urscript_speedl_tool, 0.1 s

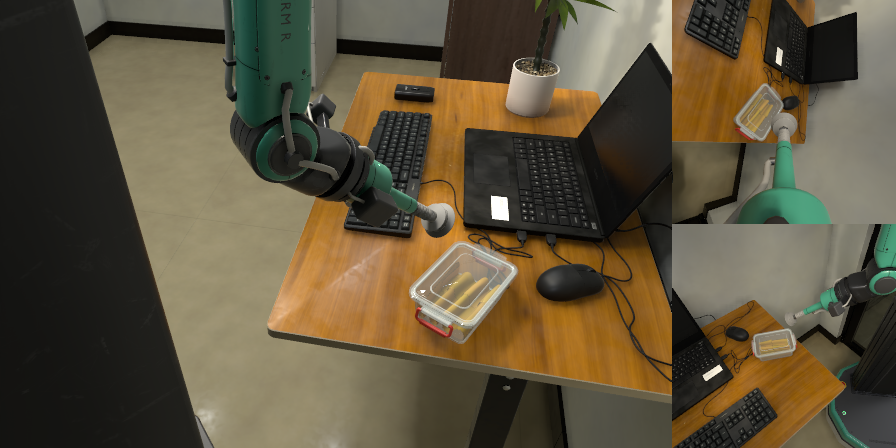R 128 441 537, 67 65 35, 68 -73 4, 40. Camera 636, 0 64 77, 100 0 0

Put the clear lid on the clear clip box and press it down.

halt
